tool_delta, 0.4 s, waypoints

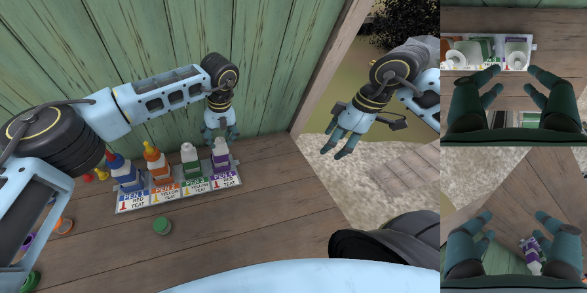R 327 374 305, -1 100 0, -49 0 -87, 67, tips 19 -42 131, 19 42 131, -19 42 131, -19 -42 131. L -2 408 347, 0 100 0, 97 0 25, 42, tips 18 30 131, 19 -28 131, -19 -26 131, -19 26 131. Base. Camera 614, 0 79 61, 100 0 0

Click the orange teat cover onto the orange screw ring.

R500500500500500500501t500499500i500500500m500500500r500500500 L454365507500500500502t500500500i500498500m500496500r500504500 B500500500
